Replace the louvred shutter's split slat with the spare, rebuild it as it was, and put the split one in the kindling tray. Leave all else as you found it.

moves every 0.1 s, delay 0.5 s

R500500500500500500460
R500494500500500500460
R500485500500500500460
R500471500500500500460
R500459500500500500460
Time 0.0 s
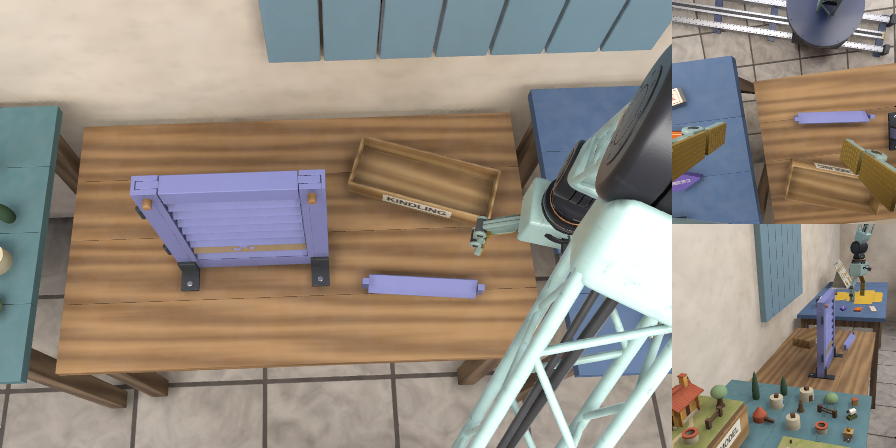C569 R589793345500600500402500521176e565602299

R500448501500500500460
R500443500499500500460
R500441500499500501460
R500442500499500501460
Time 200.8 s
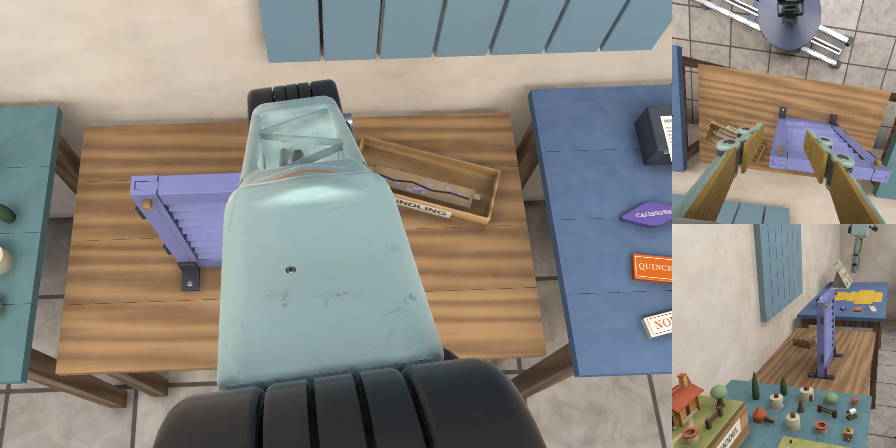C569 R491726335499599511400500495071e504562240

hold
hold
hold
hold
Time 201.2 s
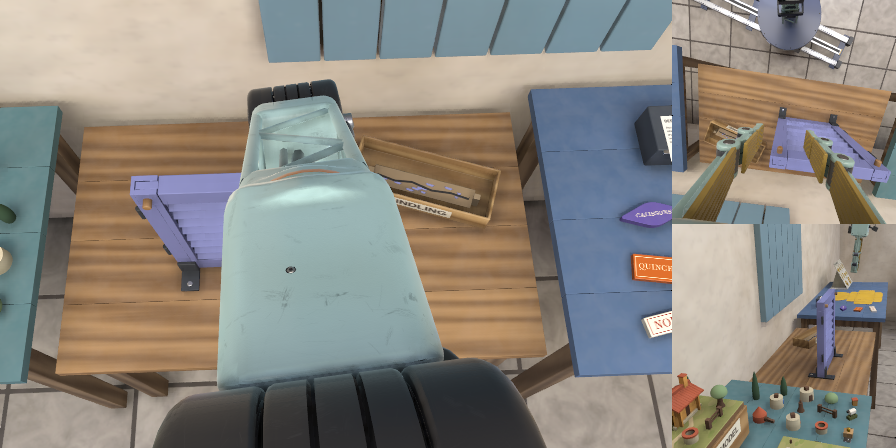C569 R491726335499599511400500495071e504562240

done
